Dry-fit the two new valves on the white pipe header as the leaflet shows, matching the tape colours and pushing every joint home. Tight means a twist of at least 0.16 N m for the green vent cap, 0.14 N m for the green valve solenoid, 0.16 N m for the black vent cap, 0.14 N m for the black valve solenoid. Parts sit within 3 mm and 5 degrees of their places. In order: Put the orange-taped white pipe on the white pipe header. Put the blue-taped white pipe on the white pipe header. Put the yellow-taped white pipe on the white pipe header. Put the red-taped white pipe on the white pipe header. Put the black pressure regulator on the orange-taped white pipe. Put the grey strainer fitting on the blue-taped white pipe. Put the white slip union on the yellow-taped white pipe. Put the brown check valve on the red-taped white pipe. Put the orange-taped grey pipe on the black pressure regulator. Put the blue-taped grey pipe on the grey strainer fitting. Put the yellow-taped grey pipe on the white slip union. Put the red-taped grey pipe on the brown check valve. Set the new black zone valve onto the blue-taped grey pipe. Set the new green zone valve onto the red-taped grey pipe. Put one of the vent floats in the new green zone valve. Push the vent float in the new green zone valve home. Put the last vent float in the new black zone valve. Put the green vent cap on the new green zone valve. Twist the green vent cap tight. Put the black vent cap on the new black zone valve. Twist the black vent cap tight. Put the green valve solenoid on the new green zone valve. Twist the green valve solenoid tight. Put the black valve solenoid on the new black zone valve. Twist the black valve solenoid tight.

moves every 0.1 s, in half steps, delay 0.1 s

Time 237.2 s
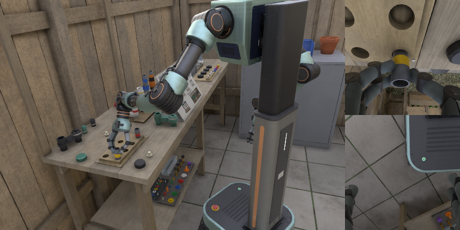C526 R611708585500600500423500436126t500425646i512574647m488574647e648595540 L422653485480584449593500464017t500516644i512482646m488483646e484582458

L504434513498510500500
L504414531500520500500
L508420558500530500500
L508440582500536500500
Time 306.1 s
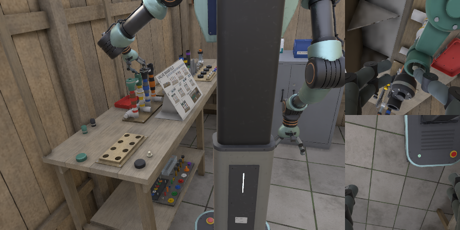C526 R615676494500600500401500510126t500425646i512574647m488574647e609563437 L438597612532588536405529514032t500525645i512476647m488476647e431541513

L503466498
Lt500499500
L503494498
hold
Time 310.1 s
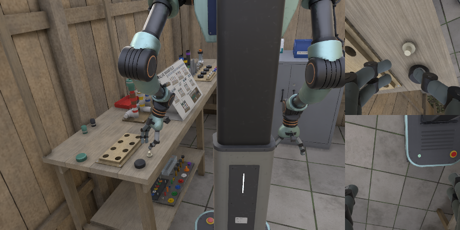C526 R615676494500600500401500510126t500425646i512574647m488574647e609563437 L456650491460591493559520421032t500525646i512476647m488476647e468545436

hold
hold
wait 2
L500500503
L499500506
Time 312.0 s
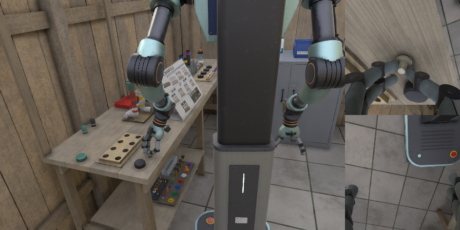C526 R615676494500600500401500510126t500425646i512574647m488574647e609563437 L456661491460591493559520422009t500512646i512486647m488487647e472551440

Lt500499500i500501500m500505500
Lm500505500
Lm500505500
Lt500495498i500504498m500501499
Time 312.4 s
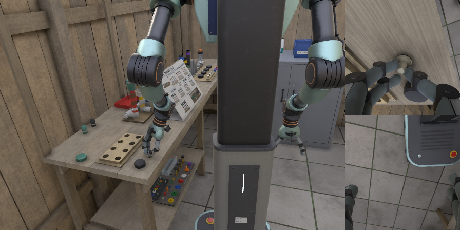C526 R615676494500600500401500510126t500425646i512574647m488574647e609563437 L456661491460591493559520422005t500511646i512487647m488492647e472551440

Lt500490496i500508497m500504498
Lt500486494i500511496m500506496
Lt500486494i500512496m500507497
L500496500t500488494i500513495
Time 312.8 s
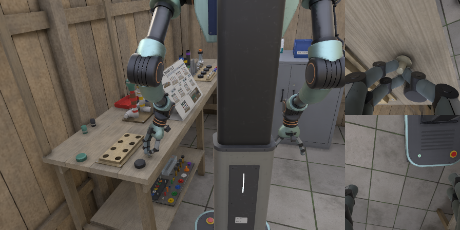C526 R615676494500600500401500510126t500425646i512574647m488574647e609563437 L456661491460591493559520422000t500507645i512487647m488497644e472551440

L500482500t500489495i500515494
L500462503499502498500t500490495
L500434510499506498500
L500410520500510500500
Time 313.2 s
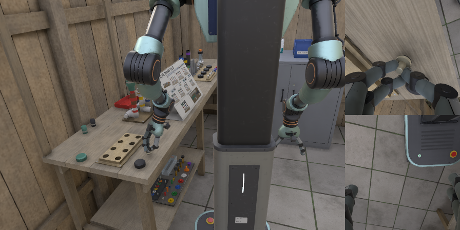C526 R615676494500600500401500510126t500425646i512574647m488574647e609563437 L456655491460592493558519421000t500507645i512486648m488498644e470549439

L499406541500514500500
L495414564500516500500
L493426583500518500500
L494436595498520501500
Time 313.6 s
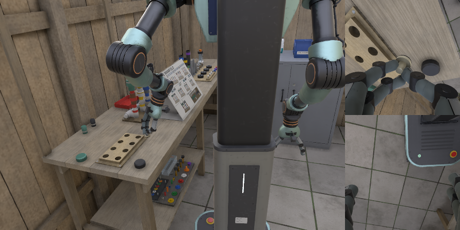C526 R615676494500600500401500510126t500425646i512574647m488574647e609563437 L455637501460592497550519416000t500507645i512486648m488498644e459541438

L493448600498520501500
L494454602500520500500
L494458602501522502500
L494458605501524502500
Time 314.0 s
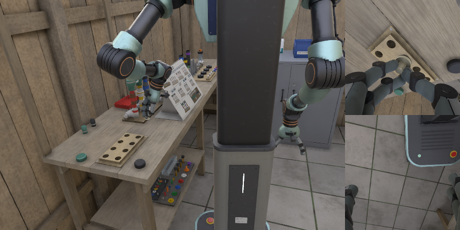C526 R615676494500600500401500510126t500425646i512574647m488574647e609563437 L454626522460592503537519409000t500507645i512486648m488498644e448545451

L494458602500524500500
L493458600500524500500
L493458603500526500500
L493460600500526500500
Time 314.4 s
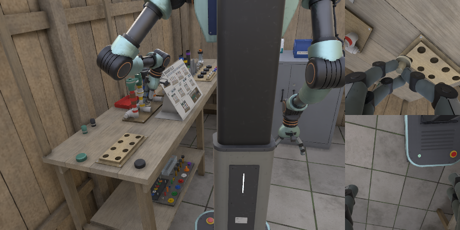C526 R615676494500600500401500510126t500425646i512574647m488574647e609563437 L453617544461591510520519404000t500507645i512486648m488498644e442550466

L494458602500526500500
L494458602501526502500
L494456602501526502500
L495458599500526500500
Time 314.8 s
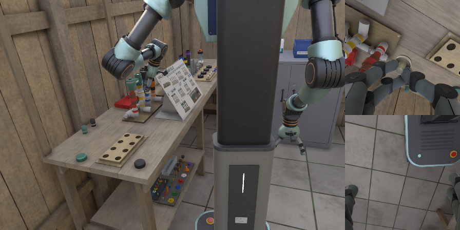C526 R615676494500600500401500510126t500425646i512574647m488574647e609563437 L452609566463591517501519402000t500507645i512486648m488498644e441554482

L493458603500528500500
L493458603503526500500
L493458600503526500500t500491496i500516493
L495458599500526500500
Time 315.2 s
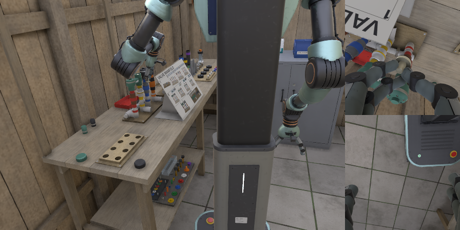C526 R615676494500600500401500510126t500425646i512574647m488574647e609563437 L451600588467591524482519403000t500507645i512486648m488498644e445559498

L495456599500526500500
L494456602501524502500
L495458599501524502500
L495458599501524502500
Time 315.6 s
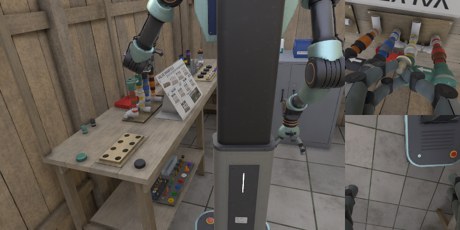C526 R615676494500600500401500510126t500425646i512574647m488574647e609563437 L450592610472592529465519408000t500507645i512487647m488498644e452561516

L493456598503522500500
L493456600503520500500
L492458599501520502500
L495464599501520502500
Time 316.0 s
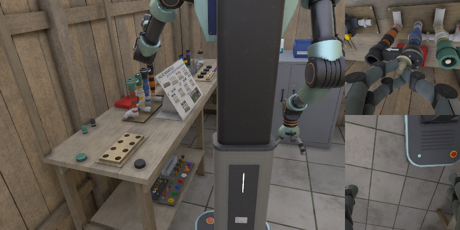C526 R615676494500600500401500510126t500425646i512574647m488574647e609563437 L449583632478591534451519415000t500507645i512487647m488498644e460556535

L495482599500518500500
L495506589500514500500
L496522558501510502500
L498532524503506500500
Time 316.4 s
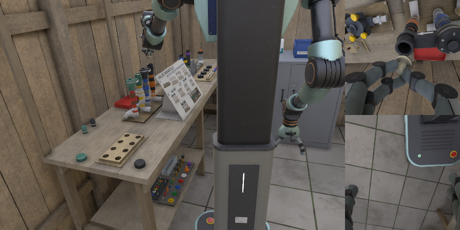C526 R615676494500600500401500510126t500425646i512574647m488574647e609563437 L449582652482592535441519421000t500507645i512487647m488498644e469545553

L498522501503504500500
L499508496
hold
hold
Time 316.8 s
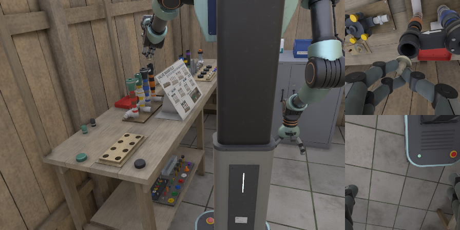C526 R615676494500600500401500510126t500425646i512574647m488574647e609563436 L448586654483591537439519423000t500507645i512487647m488498644e470543554

hold
hold
L501496494
L502494493
